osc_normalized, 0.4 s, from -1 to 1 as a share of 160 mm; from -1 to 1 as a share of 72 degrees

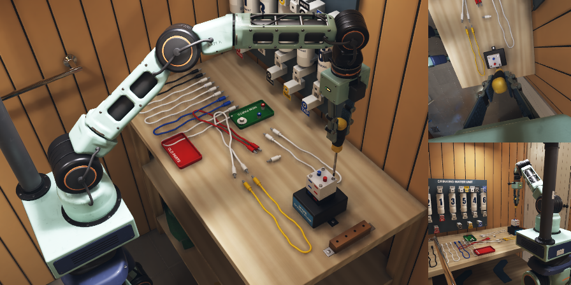R 617 -219 1168, 0 1 -100, 100 5 0, 28. Base. Camera -28 -877 2037, 30 64 -70, 86 -50 -9

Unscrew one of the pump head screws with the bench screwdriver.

[0.007, 0.002, -0.001, 0.000, 0.004, -0.425, 1.00, 0.000, 0.000, 0.000]
